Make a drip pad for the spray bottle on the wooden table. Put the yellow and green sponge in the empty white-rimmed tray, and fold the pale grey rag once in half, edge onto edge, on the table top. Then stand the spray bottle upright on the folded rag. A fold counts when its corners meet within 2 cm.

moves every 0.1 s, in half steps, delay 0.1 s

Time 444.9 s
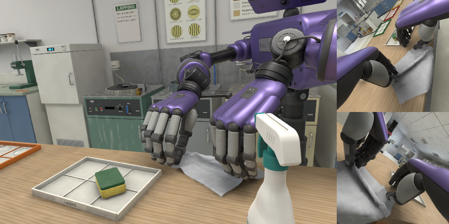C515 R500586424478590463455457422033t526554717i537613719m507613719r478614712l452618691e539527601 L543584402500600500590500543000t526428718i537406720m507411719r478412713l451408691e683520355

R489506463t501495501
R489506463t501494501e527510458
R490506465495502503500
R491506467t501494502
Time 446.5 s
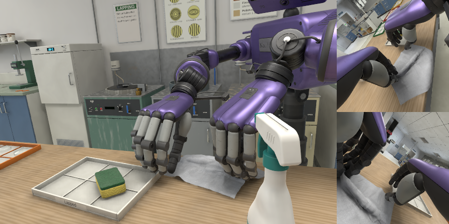C515 R494585411479591463454458422040t528547719i537613719m507613719r478614712l452618691e547524585 L542584402500600500590500543000t526428718i537406720m507411719r478412713l451408691e683520355

R538464539520506488500t499501499e501452493 L504496501500506500500
R551478548527506483500e505452488 L504496501500508500500
R553494552529506480500e509464486 L504498501499510502500
R558504556531508479500 L503498500499508502500
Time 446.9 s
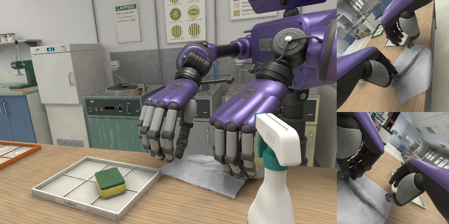C515 R502579420486596477447473420043t527547718i537616719m507616719r478617712l452620691e546514587 L542584402500600500592500538000t526428718i537406720m507411720r478412713l451408691e684521355

R558508558531508479500 L504498501502506501500
R551508548527506483500t500501500
R538508536520504488500 L503498500
R523504519514502493500
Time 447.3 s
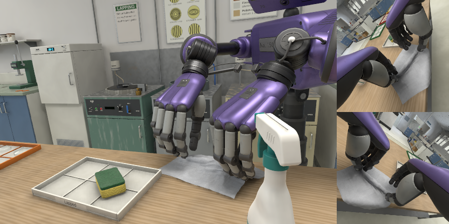C515 R513581432498600494440494420043t527547718i537616719m507616719r478617712l452620691e545508587 L543584402500600500594500535000t526428718i537406720m507411720r478412713l451408691e685523355

hold
hold
hold
R503498503501500498500
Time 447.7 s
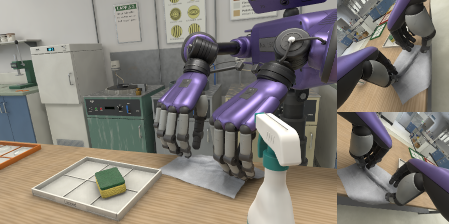C515 R515582434500600498439498420042t527548718i537616719m507616719r478617712l452620691e547507585 L542584402500600500594500535000t526428718i537406720m507411720r478412713l451408691e685523355

hold
R506504502t500502500i500499500m500499500r500498500l500498500
R510518503500502500500t500510498i500496499m500497499
R512528505500504500500t500503500i500499500m500499500
